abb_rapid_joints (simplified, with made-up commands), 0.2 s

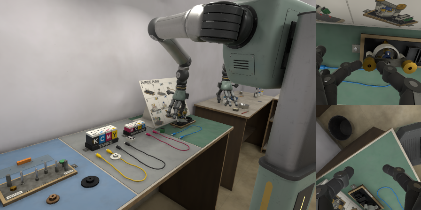R joints 106 55 -125 114 -66 -1 -24, 463 -313 147, 1 0 -100, -98 18 -1, 50, tips 0 -35 145, 23 103 129, 0 33 147, -23 101 131. L joints 94 6 -120 86 -60 5 -78, 515 6 87, 1 -1 -100, 35 -94 1, 24, tips 0 23 145, 23 -78 145, 0 -19 146, -23 -77 145. Torso joints 835. Base. Camera -362 702 427, 82 -51 -26, -51 -86 7
T_ROB_R: MoveAbsJ [106.4,55.5,-125.2,114.0,-66.0,-0.9,-24.0], v10, fine, tool0;
T_ROB_R: g_MoveTo 50.0;
T_ROB_R: Set_thumb [0.0,-34.8,145.1];
T_ROB_R: Set_index [23.0,102.5,129.0];
T_ROB_R: Set_middle [0.0,33.0,146.7];
T_ROB_R: Set_ring [-23.0,101.0,130.6];
T_ROB_L: MoveAbsJ [93.8,5.6,-120.5,86.1,-59.6,5.3,-78.5], v10, fine, tool0;
T_ROB_L: g_MoveTo 24.2;
T_ROB_L: Set_thumb [0.0,23.3,144.7];
T_ROB_L: Set_index [23.0,-77.9,144.9];
T_ROB_L: Set_middle [0.0,-18.7,145.8];
T_ROB_L: Set_ring [-23.0,-77.4,144.9];
Set_torso [834.6];
Set_base [0.0,0.0,0.0];

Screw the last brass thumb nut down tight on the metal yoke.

T_ROB_R: MoveAbsJ [106.4,55.5,-125.3,114.1,-66.1,-0.9,-24.0], v10, fine, tool0;
T_ROB_R: g_MoveTo 50.1;
T_ROB_R: Set_thumb [0.0,-35.1,145.1];
T_ROB_R: Set_index [23.0,102.6,128.9];
T_ROB_R: Set_middle [0.0,33.1,146.7];
T_ROB_R: Set_ring [-23.0,102.9,128.8];
T_ROB_L: MoveAbsJ [90.6,7.0,-115.3,85.2,-64.4,2.0,-54.3], v150, fine, tool0;
T_ROB_L: g_MoveTo 27.1;
T_ROB_L: Set_thumb [0.0,24.9,145.0];
T_ROB_L: Set_index [23.0,-77.6,145.0];
T_ROB_L: Set_middle [0.0,-20.1,146.3];
T_ROB_L: Set_ring [-23.0,-77.1,145.1];
Set_base [0.1,-0.1,0.0];
